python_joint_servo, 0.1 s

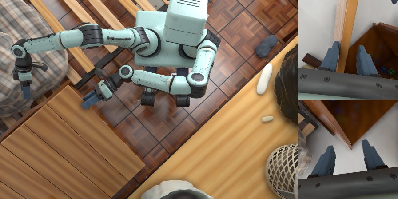R joints 61 8 -18 77 60 65 -35, 232 -674 778, 69 -15 -71, 68 47 56, 58. L joints -31 49 55 99 32 -51 44, 285 -380 861, 60 -79 -9, -51 -30 -80, 38. Torso joints 15. Camera 463 -113 2103, -16 1 -99, -4 100 1
right.servo_j([1.069, 0.135, -0.316, 1.347, 1.054, 1.129, -0.617])
right.gripper.move(0.058)
left.servo_j([-0.542, 0.863, 0.954, 1.725, 0.567, -0.893, 0.774])
left.gripper.move(0.038)
torso.move(0.015)

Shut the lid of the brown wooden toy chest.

left.servo_j([-0.609, 0.923, 0.864, 1.729, 0.610, -0.864, 0.640])
